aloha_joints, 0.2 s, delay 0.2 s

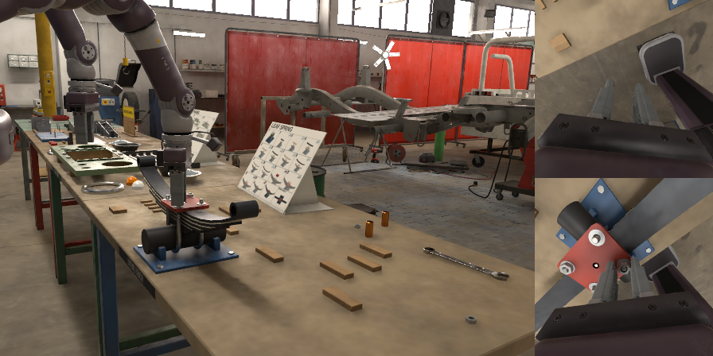R joints -23 50 22 76 0 32 -127, 482 -10 153, 0 0 -100, -51 -86 0, 24. L joints 21 0 46 105 -1 29 126, 338 296 265, -1 0 -100, -55 -84 0, 32. Torso joints 863. Base. Camera 106 -1016 425, 51 83 -20, 85 -52 2
[0.366, -0.006, 0.809, 1.840, -0.010, 0.506, 2.207, 0.34, -0.400, 0.864, 0.379, 1.333, 0.002, 0.565, -2.214, 0.26, 0.863, 0.000, 0.000, 0.000]

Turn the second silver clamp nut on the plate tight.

[0.366, -0.006, 0.808, 1.840, -0.010, 0.506, 2.207, 0.34, -0.401, 0.865, 0.380, 1.328, -0.003, 0.575, -2.608, 0.26, 0.863, 0.000, 0.000, 0.000]
